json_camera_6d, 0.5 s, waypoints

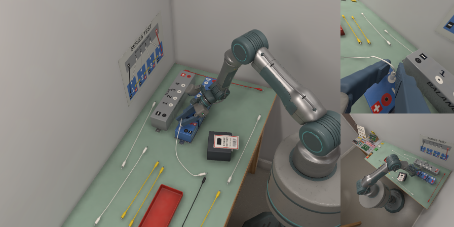R 46 31 1772, -75 57 33, -25 -71 66, 18. Camera 1447, -7 -66 -75
{"arm": {"position": [0.046, 0.031, 1.772], "rotation": [-0.609, -0.413, -0.677, -0.249, -0.712, 0.657], "gripper": 0.018}}

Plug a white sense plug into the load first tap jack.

{"arm": {"position": [0.046, 0.031, 1.772], "rotation": [-0.608, -0.412, -0.679, -0.250, -0.712, 0.656], "gripper": 0.000}}
